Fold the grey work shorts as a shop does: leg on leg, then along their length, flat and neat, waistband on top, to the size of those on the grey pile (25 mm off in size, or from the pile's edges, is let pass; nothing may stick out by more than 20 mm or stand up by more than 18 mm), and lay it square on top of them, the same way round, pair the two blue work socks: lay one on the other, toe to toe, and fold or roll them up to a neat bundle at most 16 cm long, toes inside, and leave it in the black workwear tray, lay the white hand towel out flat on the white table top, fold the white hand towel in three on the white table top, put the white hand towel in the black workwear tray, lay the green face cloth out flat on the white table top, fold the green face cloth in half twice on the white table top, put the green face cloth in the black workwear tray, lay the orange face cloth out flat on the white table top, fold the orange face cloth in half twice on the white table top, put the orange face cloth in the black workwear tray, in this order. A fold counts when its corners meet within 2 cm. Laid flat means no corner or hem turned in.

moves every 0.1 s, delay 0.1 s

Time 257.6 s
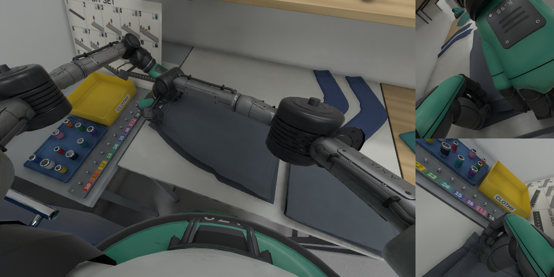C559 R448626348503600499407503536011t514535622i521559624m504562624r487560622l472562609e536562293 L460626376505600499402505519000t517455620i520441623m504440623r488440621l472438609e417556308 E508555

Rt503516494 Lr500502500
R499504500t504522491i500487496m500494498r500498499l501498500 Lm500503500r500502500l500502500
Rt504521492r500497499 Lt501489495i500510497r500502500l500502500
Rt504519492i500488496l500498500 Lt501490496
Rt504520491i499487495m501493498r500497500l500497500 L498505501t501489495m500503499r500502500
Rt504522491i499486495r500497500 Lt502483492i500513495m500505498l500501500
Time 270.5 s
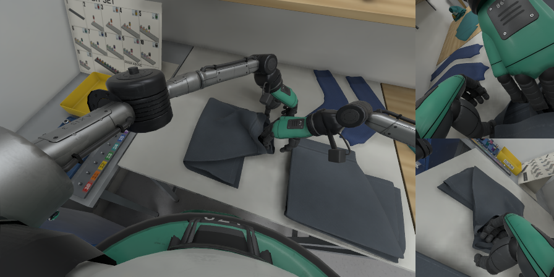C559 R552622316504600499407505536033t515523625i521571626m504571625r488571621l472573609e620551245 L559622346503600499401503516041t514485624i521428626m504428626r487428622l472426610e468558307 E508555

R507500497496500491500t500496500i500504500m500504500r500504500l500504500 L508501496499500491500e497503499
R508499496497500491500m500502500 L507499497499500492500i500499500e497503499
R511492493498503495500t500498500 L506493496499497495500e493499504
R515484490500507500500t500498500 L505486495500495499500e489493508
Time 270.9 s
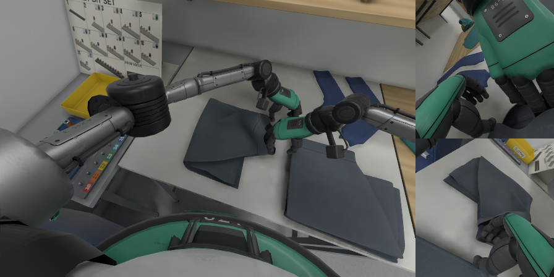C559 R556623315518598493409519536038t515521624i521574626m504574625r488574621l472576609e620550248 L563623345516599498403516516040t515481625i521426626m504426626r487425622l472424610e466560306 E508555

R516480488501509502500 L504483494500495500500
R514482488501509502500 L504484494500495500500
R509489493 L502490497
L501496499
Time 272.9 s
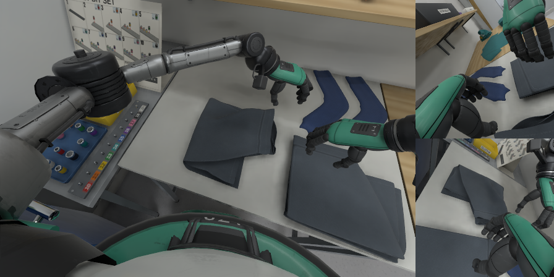C559 R572600297505600496426507566050t515515624i521580626m504579625r487580622l472582609e623524213 L557599345528596499404528507055t515488625i521418626m504418625r487417622l472414609e445554313 E508555

R513497483502508502500t500496500i500504500m500504500r500503500l500503500 L465509513499500496500t500505500i500495500m500496500r500495500l500498500
R513497483502508502500t501500500i500501500m500501500r500501500l500501500 L465509513500500496500t500505500m500496500r500497500l500496499
R513497484502509502500t500496500i500504500m500504500r500504500l500503500 L465509513500500496500t500505500i500494500m500495500r500494500
R512497484502509502500r500503500 L465509513499500496500t501509500i500490500m500491500r500490500l500493497e479508492
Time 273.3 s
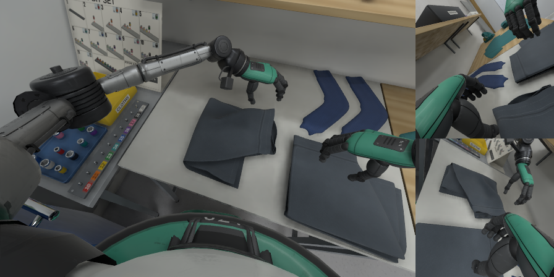C559 R577599290502600498435503576055t515512624i521582626m504582625r487582622l472584609e619517201 L541603351534594498406534506066t514494625i521413626m504413625r487412622l472409609e433560310 E508555

R509498487501506501500 L474507510499500497500t501514499i500486500m500486500r500486500l500491496e485504495
Lt500515498i500489499m500485500r500485500l500489495
L499501501t500510498i500492498l500491495
Li500496499
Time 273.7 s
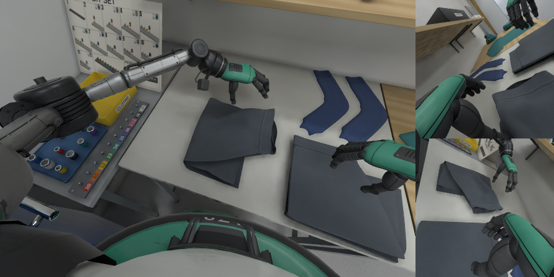C559 R581598285500600500442500581060t515510624i521584626m504584625r487585622l472587609e615513193 L531605355538592498408538506094t515508624i521398625m504399626r487398622l472401605e427562308 E508555

hold
hold
hold
Lt505497501i500497499m500499500
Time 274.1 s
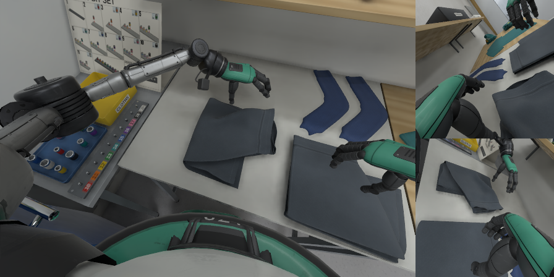C559 R581598285500600500442500581060t515510624i521584626m504584625r487585622l472587609e614513193 L531605355538593497408538506096t515512623i521394624m504394625r487393622l473399604e427562308 E508555

Lt531479502i501492497m500491499r500497499l499496498
Lt556448491i503477487m500478494r499488495l497494497
Lt554421471i505469479m501464485r497473486l493487491
Lt520411454i504472478m501468483r496469480l490484486
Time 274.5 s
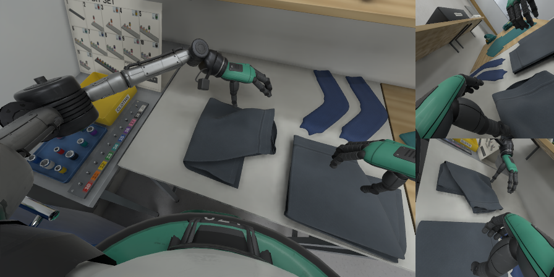C559 R581598285500600500442500581060t515510624i521584626m504584625r487585622l472587609e614513193 L531605355538593497408538506093t546493625i522386621m504384624r487389621l472396602e427562308 E508555

Lt487430460i503483484m501479486r497479485l490484485
Lt478461476m500490491r498490491
Lt486486492i501495494m500494494r499494494
Lt492496499i500496496m500496496
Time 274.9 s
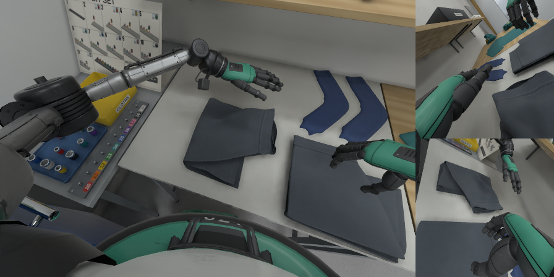C559 R581598285500600500442500581060t515510624i521584626m504584625r487585622l472587609e614513193 L531605355538593497408538506030t563401576i526360602m505351606r483359602l461379588e427562308 E508555

L501504497500501499500t496498500
L502513493500502498500i500497497l500500499
L504520490500503496500t499499499i501498497
L505522490500503496500
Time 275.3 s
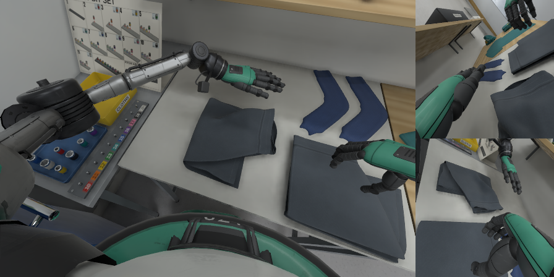C559 R581598285500600500442500581060t515510624i521584626m504584625r487585622l472587609e614513193 L532608354539592497408539507030t556397575i526357597m505347602r483355598l460377586e427564307 E508555

L505522490499503496500t501500499l500500499
L505521490499503496500t500500499i500499498l500500499
L504522489500503496500l500500499
L504521489500503496500l499497496
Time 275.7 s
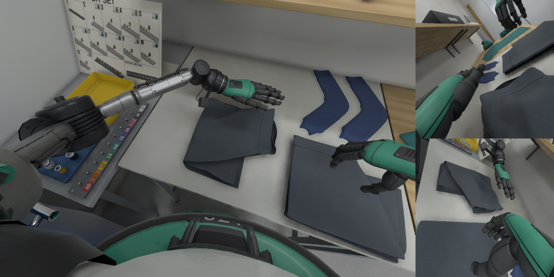C559 R581598285500600500442500581060t515510624i521584626m504584625r487585622l472587609e614513193 L534617349544589494411545511029t556396574i527358599m505347602r483355598l461380589e430571303 E508555

L504519493500503497500
L504517500t500500501
L503515505
L503515506
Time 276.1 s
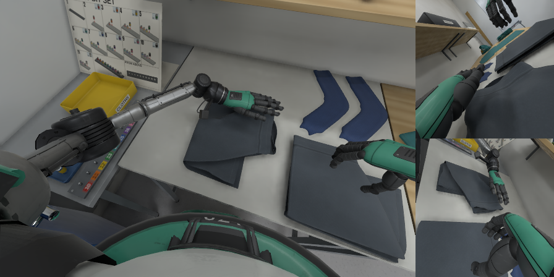C559 R581598285500600500442500581060t515510624i521584626m504584625r487585622l472587609e614513193 L536626346548587492414549514028t556396574i527359600m505347602r483355598l460380589e435576300 E508555

L502515506
L502515505
L502515505t501500500
L503515506
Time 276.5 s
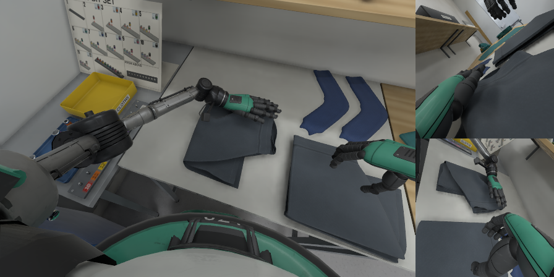C559 R581598285500600500442500581060t515510624i521584626m504584625r487585622l472587609e614513193 L537633349548587492414549514028t556396575i527359600m505347602r483355598l460380588e442577300 E508555

L503512506t501500500
L502508504t497499500
L501506504t497499500
L500505504t499500500
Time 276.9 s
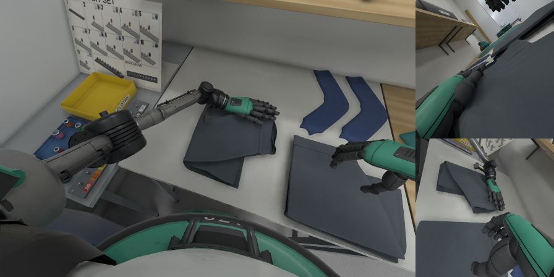C559 R581598285500600500442500581060t515510624i521584626m504584625r487585622l472587609e614513193 L538638351548587492414549514028t556396575i527359600m505347602r483355598l460380588e449577300 E508555

L501504503t501500500
hold
hold
hold
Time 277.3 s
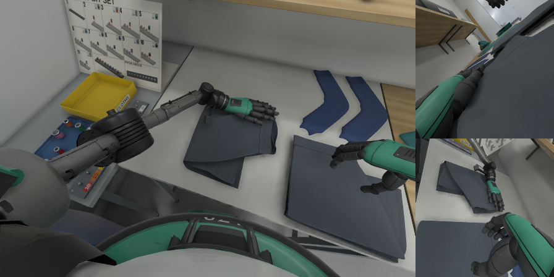C559 R581598285500600500442500581060t515510624i521584626m504584625r487585622l472587609e614513193 L538640352548587492414549514028t556396575i527359600m505347602r483355598l460379588e453576300 E508555

hold
L500502500t501500500
L500504500
L500505500t501500500
L500505500
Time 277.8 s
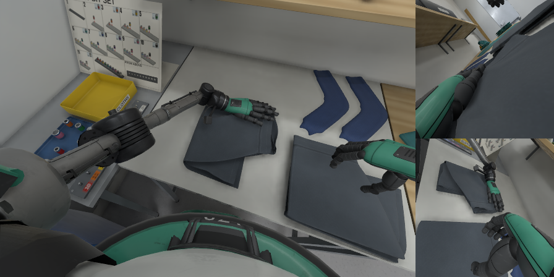C559 R581598285500600500442500581060t515510624i521584626m504584625r487585622l472587609e614513193 L538641352548587492414548514028t557397574i527359600m505347602r483355598l460379588e454576300 E508555

L500505500
L500505500t499500500
L499504499
L499504499t499500500
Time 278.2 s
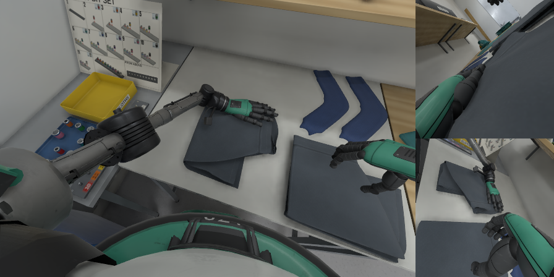C559 R581598285500600500442500581060t515510624i521584626m504584625r487585622l472587609e614513194 L539642353548587492414548514028t556396574i527359600m505347602r483355598l460379588e457575300 E508555

L499505499
L499505499
L499505499i500497496
Lt502501500i500496495
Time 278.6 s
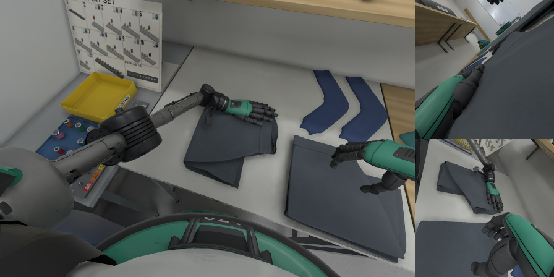C559 R581598285500600500442500581060t515510624i521584626m504584625r487585622l472587609e614513194 L539643353548588492414548514028t554396574i527359600m505347602r483355598l460379588e458575300 E508555

L499505499t502501501i500496494
hold
Li500498498
hold
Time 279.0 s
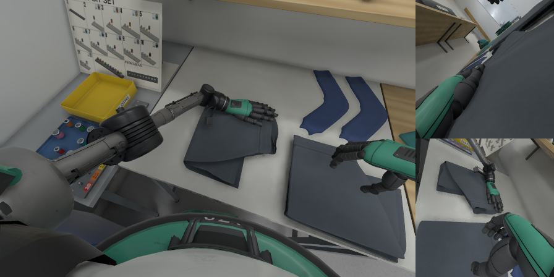C559 R581598285500600500442500581060t515510624i521584626m504584625r487585622l472587609e615513194 L539643353547588492413548514029t556396574i526357598m505347602r483355597l460379588e458575300 E508555

hold
Li500499498
hold
L499496501i500501500
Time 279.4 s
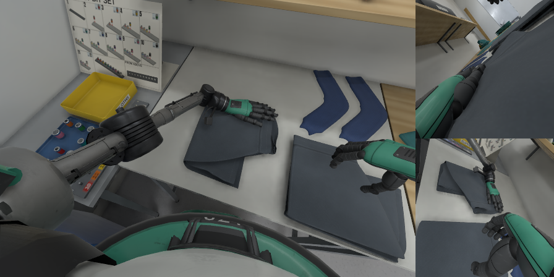C559 R581598285500600500442500581060t515510624i521584626m504584625r487585622l472587609e615513194 L539643353547588492413548514030t556396574i527356596m505347602r483355597l460379588e458575300 E508555

L498487500i500501501
L497480498t499500501
L496474497t499500500
L497471498
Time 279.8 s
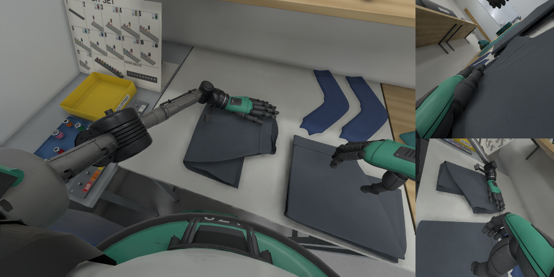C559 R581598285500600500442500581060t515510624i521584626m504584625r487585622l472587609e614513193 L538638352547588492413548514030t556397575i527356596m505347602r483355597l460379588e450576300 E508555

L498471499
L498472499
L497472499e482492505
L498477499e486492505
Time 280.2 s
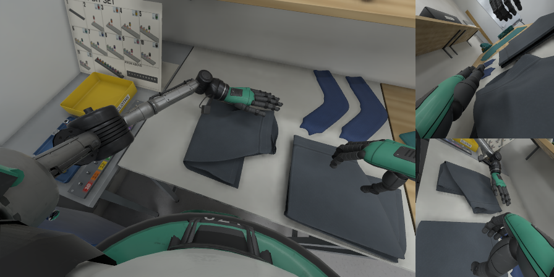C559 R581598285500600500442500581060t515510624i521584626m504584625r487585622l472587609e614513193 L537625352548588493414548514030t555396575i527356596m505347602r483355597l460379588e441575301 E508555

L499488500
hold
hold
hold
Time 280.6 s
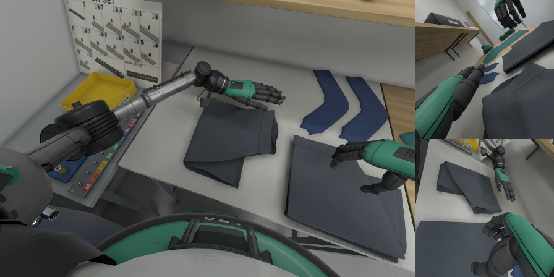C559 R581598285500600500442500581060t515510624i521584626m504584625r487585622l472587609e614513193 L536619352548588492414548514030t555396575i526356596m505347602r483355597l460379588e437573303 E508555

L490489506500498505500
L480477512501496510500
L476472515501496513500
L476473514501496513500
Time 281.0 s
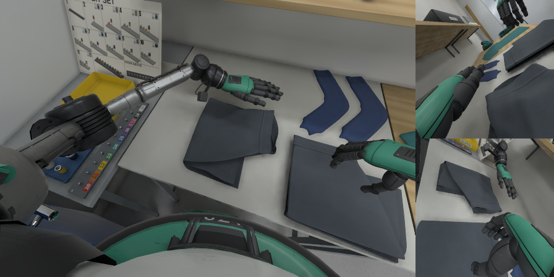C559 R581598285500600500442500581060t515510624i521584626m504584625r487585622l472587609e614513193 L532614355542591494410542512030t555396575i527356596m505347602r483355597l460379587e433569305 E508555

L477472514501496513500
L479475514501496512500l500500499
L487484509501498508500e494481507
hold
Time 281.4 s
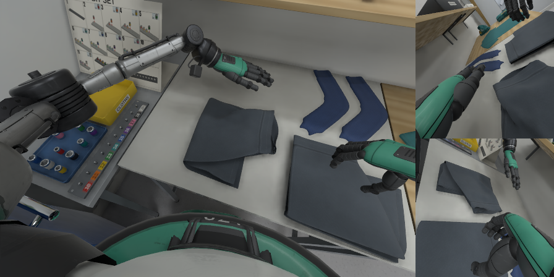C559 R581598285500600500442500581060t515510624i521584626m504584625r487585622l472587609e614513193 L521603361524597498403524507030t555396575i527356596m505347602r483355597l460379588e426559309 E508555

R500499500 L499499500l500500499
Ll500497496
hold
Ll499496495
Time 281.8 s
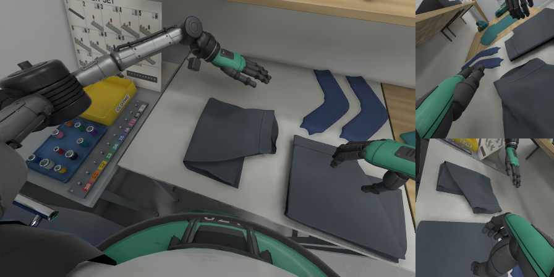C559 R581597285500600500442500581060t515510624i521584626m504584625r487585622l472587609e614513193 L520602361521598498403521507030t555396575i527356596m505347602r483355597l461381590e426556310 E508555

Lt503501500i500502502
Lt519519511i498510511m500506506r500502502l500500499
Lt522547530i497521519m499519515r502511510l501500501
Lt500576544i496528521m499531518r503524519l505505506
Lt457591540i496526517m500532515r504529519l508508508
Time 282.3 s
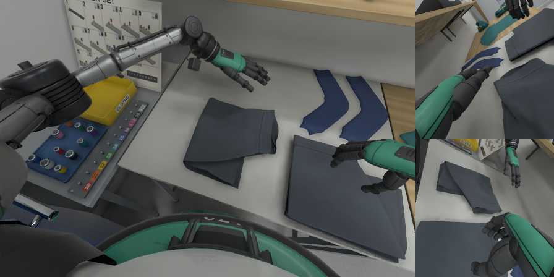C559 R581597285500600500442500581060t515510624i521584626m504584625r487585622l472587609e614513193 L520602361521598498403521507038t572413585i525366607m504354609r483358601l461381590e426556310 E508555

Lt441572522m500525509r503526514l509511509
Lt458543505i499510505m500517505r502516506
Lt481520497m500509502
Lt493508498l501503502
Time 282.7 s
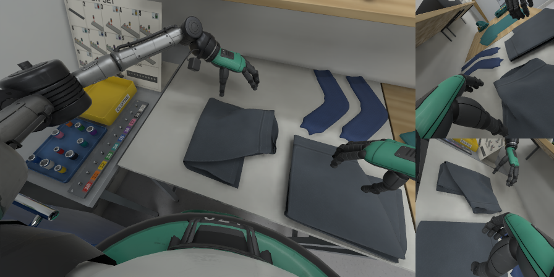C559 R581597285500600500442500581060t515510624i521584626m504584625r487585622l472587609e614513193 L520602361521598498403521507096t524504625i521392623m504389625r487390621l470391599e426556310 E508555

Lt494503499l501503502 B498500498
Ll501503502 B490501487
Ll501503502 B476503470
L500497496 B464506456
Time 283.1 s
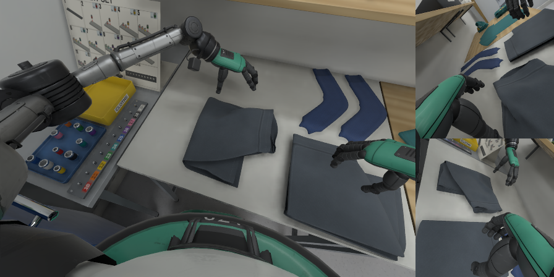C560 R581598284500600499442500581060t515510624i521584626m504584625r487585622l472587609e614513192 L520602361521598498403521507096t516512623i521394624m504393625r487393621l471395602e426556309 E508555

B458507449
B460506450
B470504462
Ll500499500 B485502481
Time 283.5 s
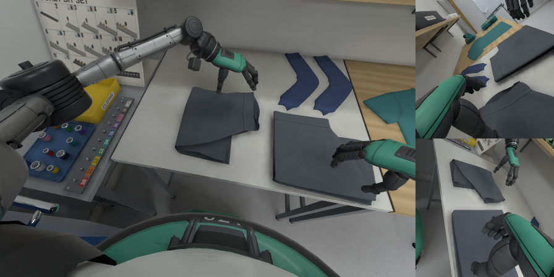C559 R581597285500600501442500581060t515510624i521584626m504584625r487585622l472587609e614513195 L520601362521598499403521507096t515512623i521394624m504393625r487393621l472397603e426556312 E508555

hold
hold
Ll500499500
hold
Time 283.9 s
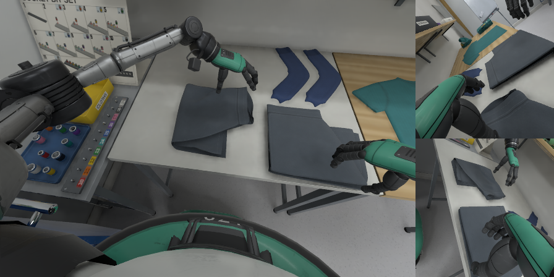C560 R581598284500600500442500581060t515510624i521584626m504584625r487585622l472586609e614513192 L520602361521598498403521507096t515512623i521394624m504393625r487393621l472396602e426556309 E508555

hold
hold
hold
hold
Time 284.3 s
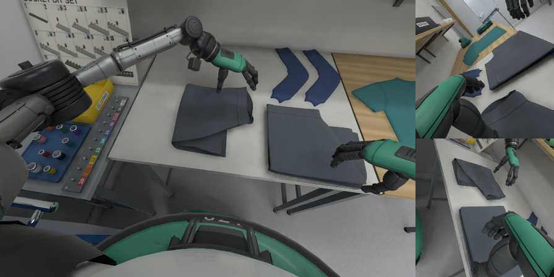C559 R581597285500600500442500581060t515510624i521584626m504584625r487585622l472586609e614513194 L520601362521598499403521507096t515512623i521394624m504393625r487393621l472397603e426556311 E508555

E503491
E507477
E509468
E507475
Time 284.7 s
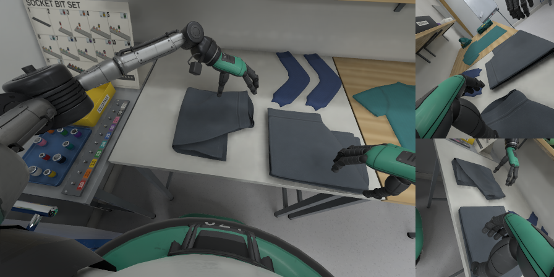C557 R582598283500600500443500582060t515510624i521584626m504584625r487585622l472586609e614513191 L521602361521598498403521508096t515512623i521394624m504393625r487393621l472397603e427557310 E509553

hold
hold
hold
hold
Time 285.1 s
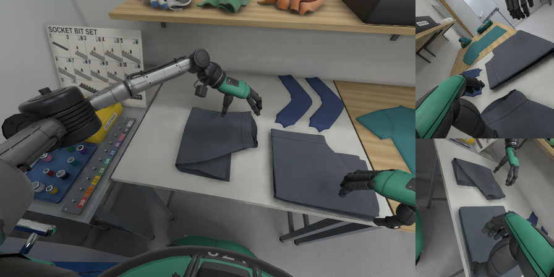C552 R583599280500600500444500583060t515510624i521584626m504584625r487585622l472586609e613514187 L524603359521598498403521510096t515512623i521394624m504393625r487393621l472397603e428558311 E510548

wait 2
R495500515500501500500m500499500 L494500503500500501500r500502500l500499500
R491501530500503500500t500501500m500499500r500499500l500499500 L488501506500499502500t500495502i500503501m500502500r500504500l500501500
R489502536500503500500i500499500 L485503508500498502500t500498501i500502501
R489502535500503500500t500502500i500498500m500499500r500498500l500499500 L485503507500499502500t500494502i500503501m500503500r500503500l500502501
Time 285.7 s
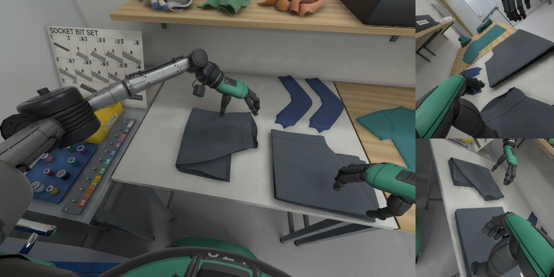C552 R581599287500600500446500584060t515510624i521584626m504584625r487585622l472586609e617517194 L522603360520598498402520509096t515511623i521395624m504394625r487395621l472397603e427557311 E510548

R489501534500503500500t500505500m500499500r500499500 L486502506500499503500t500484503i499509502m500506500
R489501534501504499500t500501500m500498500r500499500l500499500 L486502506501499503500t500497500i500504500m500504500r500503500l500502502
R489501535501504499500t500504500i500498500r500499500 L485502506501499503500t500499500i500499499m500501500
R487502534500503500500t500499500i500500499m500499500l500499500 L486502506500499502500t500494501i500498500m500501501r500503500l500502501
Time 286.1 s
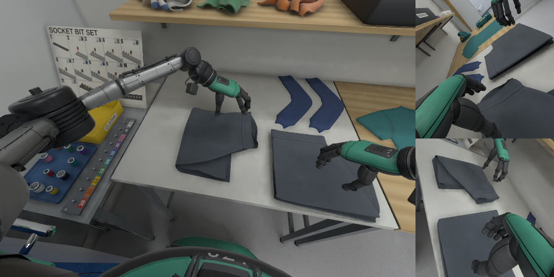C552 R576600302500600500450500587055t515513624i521582626m504583625r487583622l472585609e623527209 L515605363516599499402516508083t515500626i521405627m504399625r488398621l472399604e425557310 E510548

R477502527500504500500i500499500r500499500 L488502506500499502500t500502499i500495498m500503500
R467503519501505500500t500499500m500499500r500499500l500499500 L490503505t500502499m500504500r500503500l500501500
R462503514501506499500 L490502504500500501500i500499499
R461504513501506499500t500501500r500499500l500499500 L490502503500499502500t500501499i500503500m500503500r500503500l499500500
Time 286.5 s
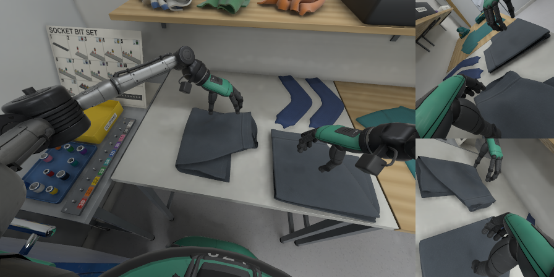C552 R566601314499600499456500590054t515512624i521581625m504582625r487582622l472584609e625538224 L510606366513599499401513506084t515501626i521402626m504402626r488401621l473404606e423556310 E510548

R461504514501506500500i500499500m500499500e492523537 L491502504t500497501i500502501m500501500l499499499
R461504514500506500500r500499500l500499500 L492502504t500487502i500506501m500504500r500503501l499499500
R461503515500506500500t500505500i500497500m500498500r500499500 L491502504500499501500t500498500i500502500m500503500
R461504515501506500500t499500500i500500499m500499500r500499500 L491502504500499502500i500500499m500504500r500503500l500499500
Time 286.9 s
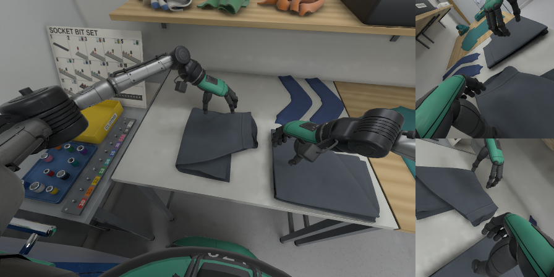C552 R549603320500600500465500594053t515513624i521580626m504581625r487581622l472583609e621549240 L506607368512599499401512505080t515499626i521404627m504404626r488404621l473407608e422556310 E510548

R461504514501506500500t500501500i500499500r500499500 L491502504i500499499m500502500
R461504514500505500500m500499500r500499500l500499500 L491502504500500501500t500500499i500501499m500502500r500503500l500502501
R461504514500505499500r500499500e472516537 L490502504500499502500i500503500e497496501
R461503515501506499500r500499500 L491502504t500497500i500504500m500503500r500502500l500502501e497495501
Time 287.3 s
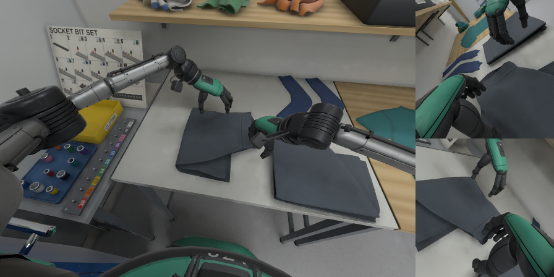C552 R532605327500600500473500596050t515515624i521579625m504579625r487580622l472582609e611560257 L502608369510600499401510505077t515500625i521406626m504408626r488408621l472406607e421556309 E510548

R461503515501506500500i500499500r500499500 L491502504500500501500i500501500m500501500
R462505514500506500500r500498500l500499500 L492503503500500501500t500489500i500505500m500504499r500503500l500503501
R463508512501507500500t500505500i500497500m500498500r500499500 L495506504500499502500t500497500i500503500m500503500r500503500
R463512510502507500500t500502500i500498500r500498500l500498500 L498509504500498502500t500498500i500504500m500505500r500505500l500504501
